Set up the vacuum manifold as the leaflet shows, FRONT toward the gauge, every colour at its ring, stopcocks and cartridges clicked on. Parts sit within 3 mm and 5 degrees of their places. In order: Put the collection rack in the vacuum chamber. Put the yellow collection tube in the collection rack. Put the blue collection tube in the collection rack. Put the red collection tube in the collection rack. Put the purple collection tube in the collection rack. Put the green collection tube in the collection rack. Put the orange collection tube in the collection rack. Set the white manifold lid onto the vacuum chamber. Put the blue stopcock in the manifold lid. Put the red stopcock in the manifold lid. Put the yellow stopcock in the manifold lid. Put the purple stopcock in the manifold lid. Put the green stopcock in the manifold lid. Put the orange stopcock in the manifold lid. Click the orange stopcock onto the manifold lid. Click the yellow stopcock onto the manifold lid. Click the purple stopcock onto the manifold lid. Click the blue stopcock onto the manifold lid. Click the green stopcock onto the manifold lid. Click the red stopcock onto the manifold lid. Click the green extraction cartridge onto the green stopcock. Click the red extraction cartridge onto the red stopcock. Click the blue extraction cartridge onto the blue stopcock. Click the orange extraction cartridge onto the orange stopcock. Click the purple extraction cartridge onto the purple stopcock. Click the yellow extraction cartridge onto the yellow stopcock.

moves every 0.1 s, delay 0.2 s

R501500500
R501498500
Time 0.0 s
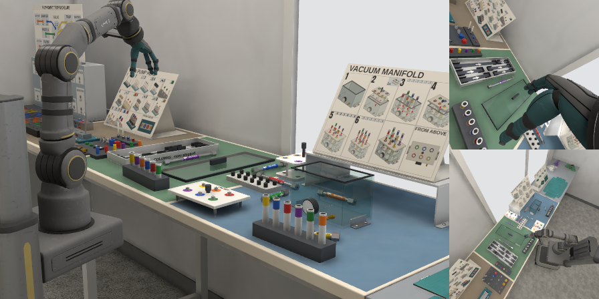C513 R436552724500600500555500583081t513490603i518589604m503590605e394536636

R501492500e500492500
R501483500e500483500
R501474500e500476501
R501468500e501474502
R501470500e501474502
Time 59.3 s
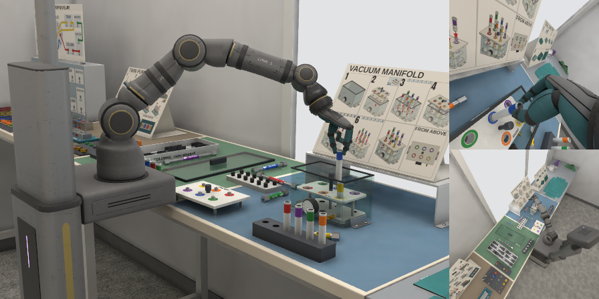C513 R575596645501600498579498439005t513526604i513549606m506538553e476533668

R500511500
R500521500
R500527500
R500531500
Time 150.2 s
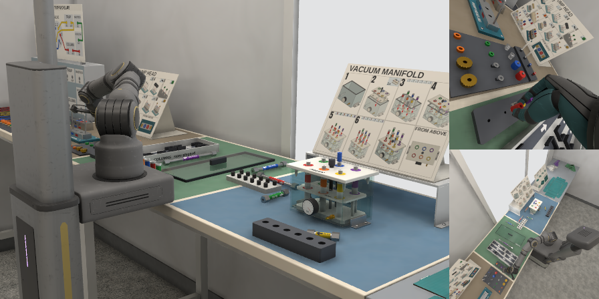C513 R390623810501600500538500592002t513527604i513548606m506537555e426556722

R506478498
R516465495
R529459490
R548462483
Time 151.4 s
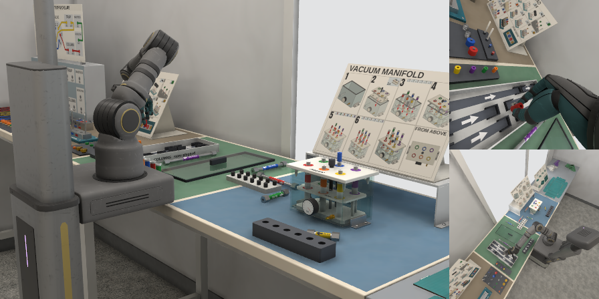C513 R436602791500600501538499593002t513527604i513548606m506537555e455530696

R574491457e522487449
R572491456e519491449
R571491454e517494449
R570491451e517499448
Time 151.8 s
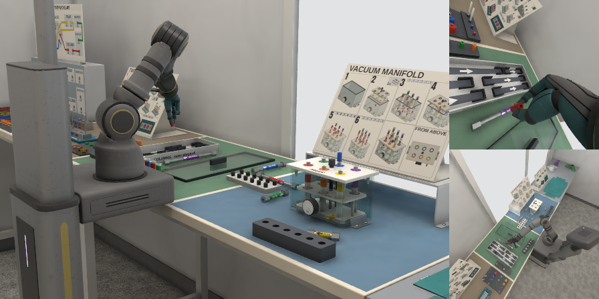C513 R461599776500600500538500593002t513527604i513548606m506537555e462525678

R569491449e518505447
R567491447e518511446
R565491445e517516445
R564491443e514520445
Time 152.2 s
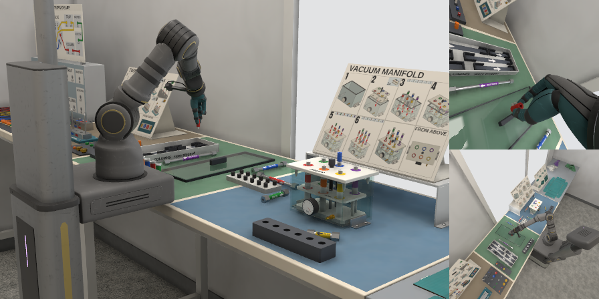C513 R484597759499600500538500593002t513527604i513548606m506537555e468525659

R562491441e511523447
R560491440e508525449
R557491438e504526452
R555491436e501527456
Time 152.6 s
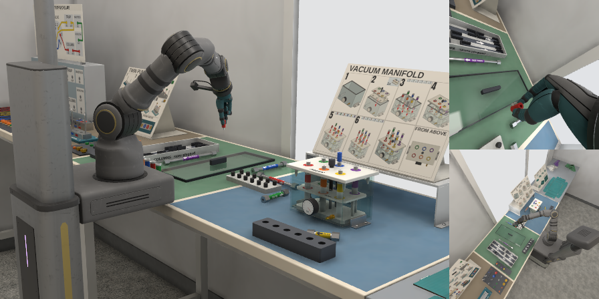C513 R505593738499600500538500593002t513527604i513548606m506537555e472533640

R553491434e498526460
R550491433499500500500e496525465
R548492432e495524469
R546492430e495522474
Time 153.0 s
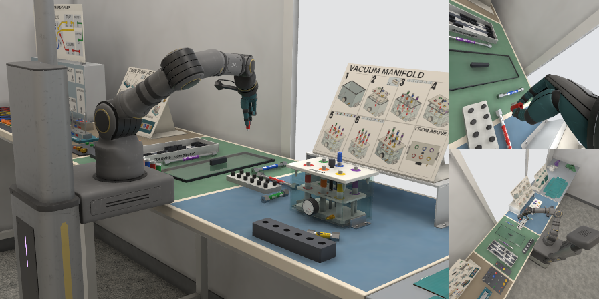C513 R522590716499600500538500592002t513527604i513548606m506537555e471542626

R544492429e495520478
R541491427e495518482
R539491426e497516487
R537491426e499514491
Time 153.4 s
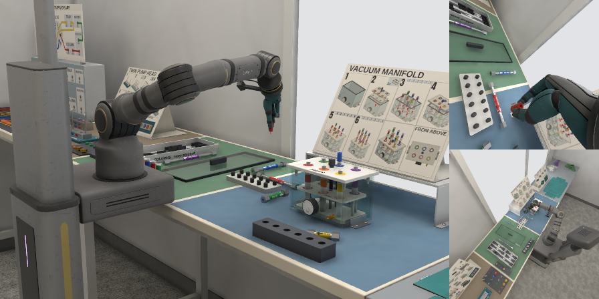C513 R537587691499600500538500592002t513527604i513548606m506537555e469550617

R535492425e501512495
R531495426e503511498
R527500430e508511502
R521511443e507513501
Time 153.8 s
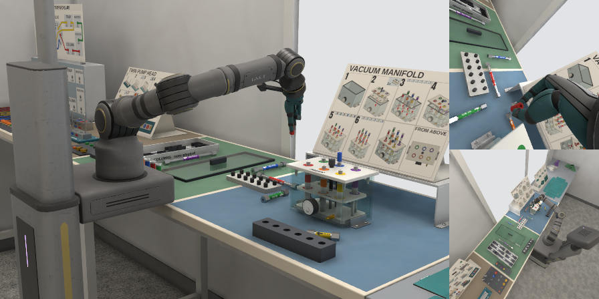C513 R549585665499600500538500593002t513527604i513548606m506537555e469554615

R515521459
R509527476
R505525489
R502517497
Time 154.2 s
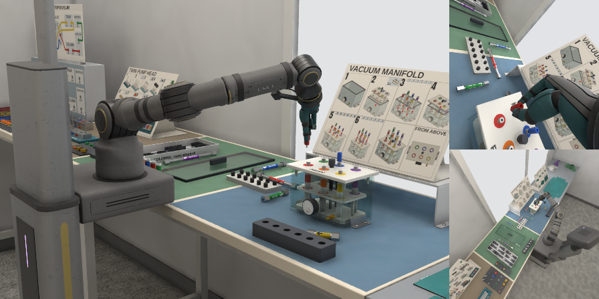C513 R554590648499600500538500593002t513527604i513548606m506537555e471559615

hold
hold
hold
hold
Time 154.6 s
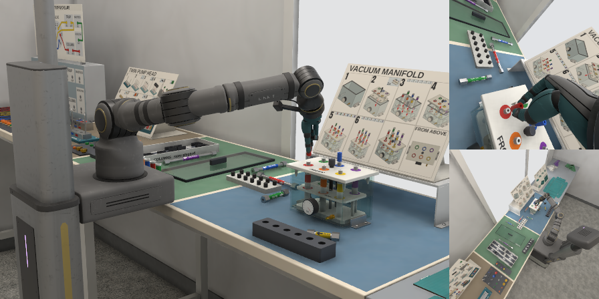C513 R555595647499600500538501592002t513527604i513548606m506537555e471561614

hold
hold
R499500502
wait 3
R500502500
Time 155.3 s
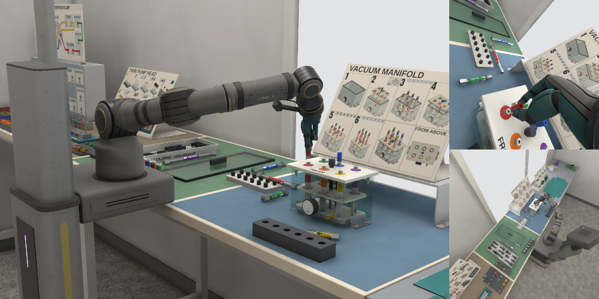C513 R554595647499600499538501592002t513527604i513548606m506537555e471561614

R500503500500501501500
R500504500
R500503501
R500503501
R500504501
